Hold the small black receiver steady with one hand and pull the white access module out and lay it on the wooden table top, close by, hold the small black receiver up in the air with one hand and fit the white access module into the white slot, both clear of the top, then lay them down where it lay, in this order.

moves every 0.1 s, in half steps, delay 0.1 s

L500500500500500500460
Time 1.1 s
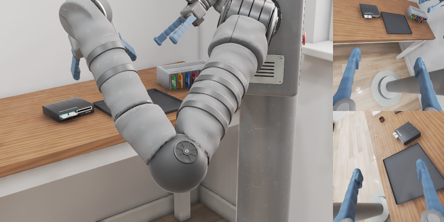C521 R497600675431558456462524589124e598622686 L462582541501559581595474518124e503598441

R484504498502498499500 L494510516498498501460
R461512495505498497500 L485524543497496499460
R431520493508496495500 L473542575496494501460
R410528490509494492500 L462554596494492502471e438522555
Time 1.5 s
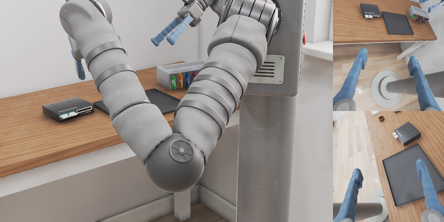C521 R492602675433560456461522589124e595620689 L460586547500560580595474520084e499599443

R399530487511492491500e419476548 L458564608492492503500e432528571
R394534488511492491500e411474543 L456566612491490504500e431534581
R394534488513494491500e407474537 L457568614491490504500
R394536488513494491500e405474531 L457568614491488504500
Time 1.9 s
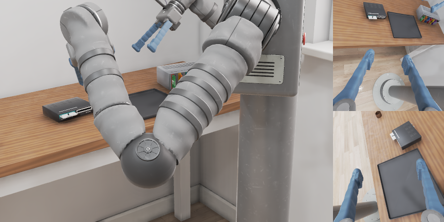C521 R474608672439567457458519589124e580615697 L453597566495565576594477526066e487604456

R396536487513492491500e401474524 L456568612491488504500
R396538487513492491500e397474517 L456568612491488504500
R396540487515492490500e393476508 L456570612489486502500
R396542487517492489500e390476500 L456572612489486502500
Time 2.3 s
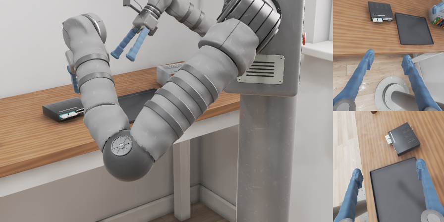C521 R456614670446574459455515588124e562610701 L446609586490569572592480533066e478609473

R396546487518490488500e387476492 L455572610488486503500
R399548487518488488500e388474485 L454572609489486505500
R401552488519488485500e388472478 L454574609486484504500e461494594
R404554488521488484500e390466474 L454576609486484504500e453472585
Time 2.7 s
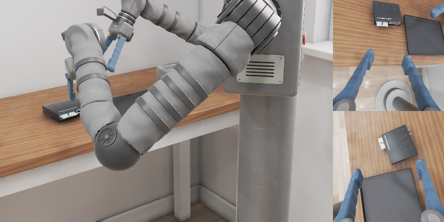C521 R439622668455582464449510586124e543605699 L438621605484574565590483541066e472611491

R409560488522486483500e393452479 L452578605484482505500e446452583
R414564489526484481500e398440478 L452582603484480505500e448446589
R428568492527484480500e405438476 L452584598482478505500e453440600
R445568496527484480500e412442471 L451588594479476504500e459438613
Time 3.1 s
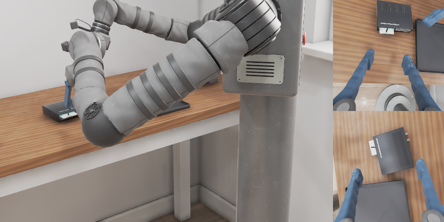C521 R424633666469591472442505582124e524596695 L431635623475580555585490552066e463602507

R463562498527484483500e432454473 L455582577480476506500e469440611
R478552500522488486500 L463568557480478506500e481450596
R490534499515492490500 L476546532486484504500e490466566
hold
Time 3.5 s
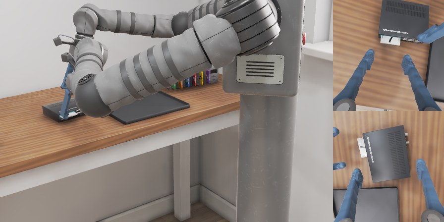C521 R419642666479596482437501577124e515590692 L424647633468584543578498562066e459595521

hold
hold
L498500501
hold
hold
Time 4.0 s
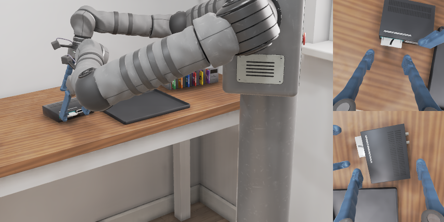C521 R419643666481597484436500577124e514590690 L423649634466585541577500564066e459593525

R501508502 L497510507e500498507
R504522502 L491526515e500494519
R506534501499500503500 L483536525e500488533
R503540501 L475536535e502484544
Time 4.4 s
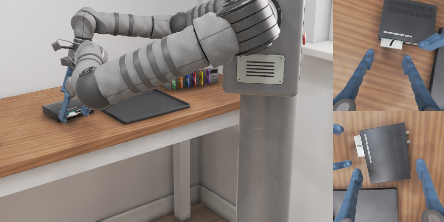C521 R419646667480597484436500577124e514591690 L422652637466585541577500564066e459592528

R503536501 L474528534e502482544
R500528500 L476516530501500502500e502482539
R502520499 L483510518e502488525
R500510500
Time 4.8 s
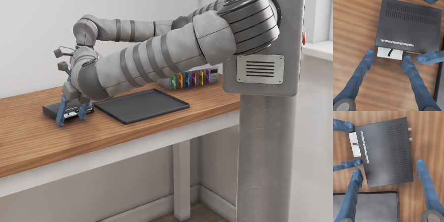C521 R420652667479596483436500577124e516594689 L418656642466585541577500564066e459589535

hold
hold
R500500500500500500460 L498500501500500500460
R500500500500500500460 L500500500500500500460
R500500500500500500460 L500500500500500500490
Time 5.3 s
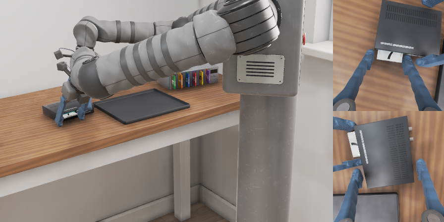C521 R420652667479596483436500577124e516594689 L418656642466585541577500564066e459589535

L500500500500500500460
R500500500500500500460 L500500500500500500490
R498500501500500500490 L500500500500500500490
R498500501500500500490 L500500500500500500490
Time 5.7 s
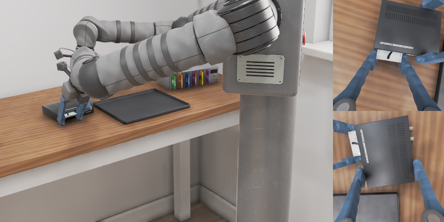C521 R420652666480596483436500577109e516594689 L418656642466585541577500564056e459589535

R498500501500500500490 L500500500500500500460
L500500500500500500490
L500500500500500500490
L500500500500500500490
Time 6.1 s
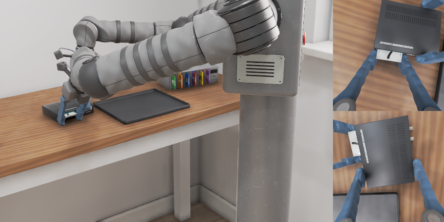C521 R420652667480596483436500577109e516594689 L418656642466585541577500564049e459589535

hold
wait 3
L506500491500498500500
L513498484500496500500e491490482
L516498480500496500500e489484479
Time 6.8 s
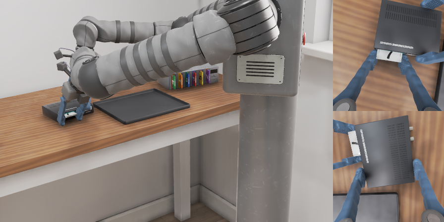C521 R420652666480596483435500576109e516594689 L418656642465585541576500565049e459588534

L517500482500496500500e489482483
L513502484
L513502484
L512500485
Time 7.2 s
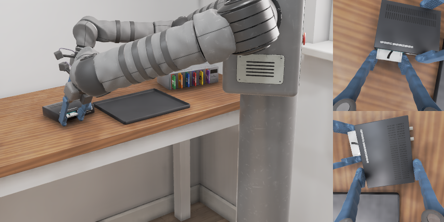C521 R420652665481596482433501574109e515594689 L420656640464584540575500566049e458586533

L508500487
hold
hold
hold
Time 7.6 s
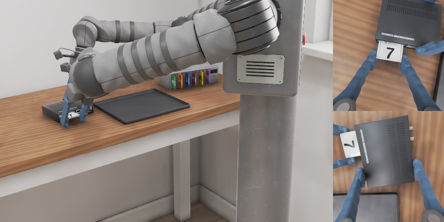C521 R420652666480596483435500576109e515594689 L421656638465585540575500566049e457586531

hold
L516500480
L531500460500500500500
L545500444500502500500
L548500442
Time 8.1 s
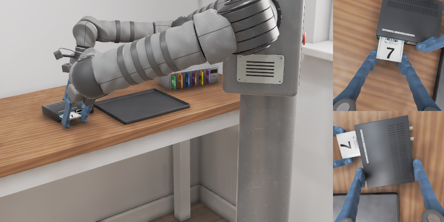C521 R420652666480596483436500577109e515594689 L424656634464584540575500566049e456586525

L548500442499502498500
L549500444496502498500
L545496449486502490500
L539492458475502480500
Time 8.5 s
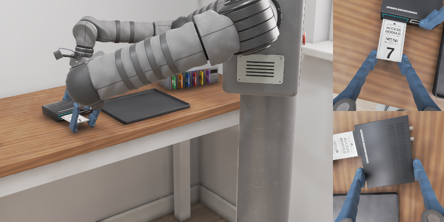C521 R420652667480597483436500577109e515594689 L432656624466585540576500565049e455586515

L523494473469502475500
L513502487468502473500
L506506494470500472500
L503508498471500474500
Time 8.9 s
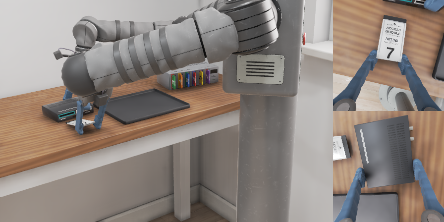C521 R420652667480597483436500577109e515594689 L436656620478594525577501564049e453579522

L503508498472500475500
L503508498471500478500
L503506498480500484500
L502502499490500492510
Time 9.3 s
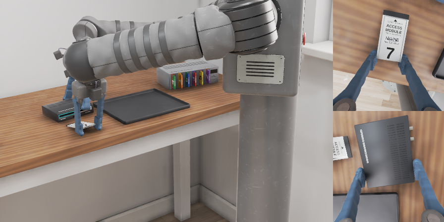C521 R420652667480597483436500577109e515594689 L437657619492599509577500564049e455575533

L502502499496500498504
hold
hold
hold
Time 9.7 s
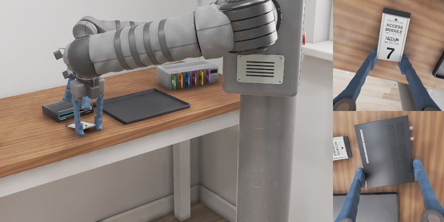C521 R420652667480597483436500577109e515594689 L437657619494600507577500564049e455575534

hold
R500500500500500500512 L500500500500500500512
hold
hold
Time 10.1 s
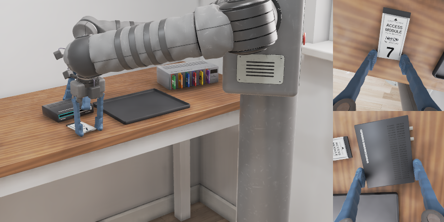C521 R420652667480597483436500577109e515594689 L437657619494600507577500564054e455575534

hold
hold
hold
R498500497 L497498502
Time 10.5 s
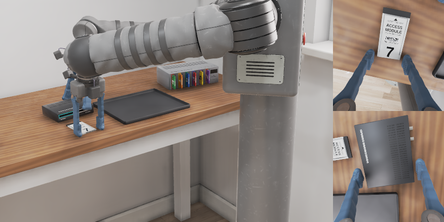C521 R420652667480597483436500577121e515594689 L437657619494600507577500564066e455575534

R484500487503500498500e478486488 L489484512506500506500
R467500471507500496500e456472473 L480470525515500512500
R453498461510502493500e438460459 L475458531521500517500
R452498460512502492500e435458452 L473458532521500517500
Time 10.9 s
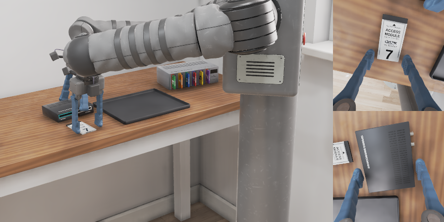C521 R415652663482597486436499577121e509591685 L434653622489599513577500564066e454574532

R459500467511502495500e446468454 L480468525516500513500
R469502477508500497500
R482502488
R491500494502500499500
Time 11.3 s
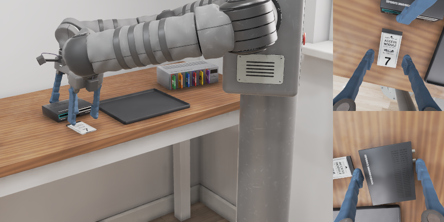C521 R409652658485598491436497577121e502586679 L432649625483597520577501564066e454574530

hold
hold
hold
R500502500 L502514499500500500494
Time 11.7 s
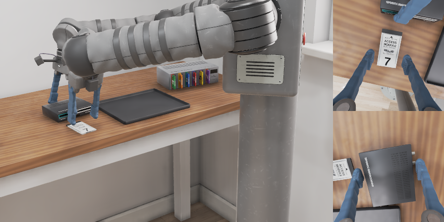C521 R409652658485598491437497577121e501586678 L432649625483597520577500564066e454574530

R499504498 L502526499
L501536497
L500536500501502497500
L499534498
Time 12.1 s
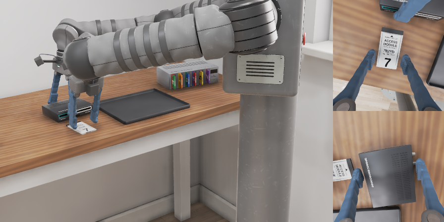C521 R409653658485598491437497577121e501586678 L432653625483597520577500564060e454576531

L500528500
L500518500500500500500
L500510500
R500500500
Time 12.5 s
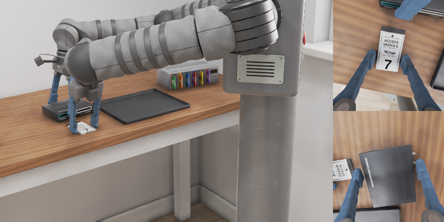C521 R409653658485598491437497577121e501586678 L432657625484597520577500563060e455578531

R500500500498500501460 L500510500500500500490
R500500500498500501460 L500510500500500500490
R500500500500500500460 L500510500500500500490
R500500500500500500460
R500500500500500500490
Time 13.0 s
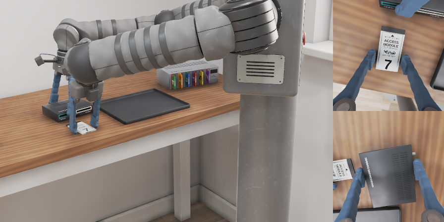C521 R409653658485598491437497577110e501586678 L432657625484597520577500563052e455578531

R500500500500500500490 L500510500500500500492
R500500500500500500490
hold
L502510499500500500490
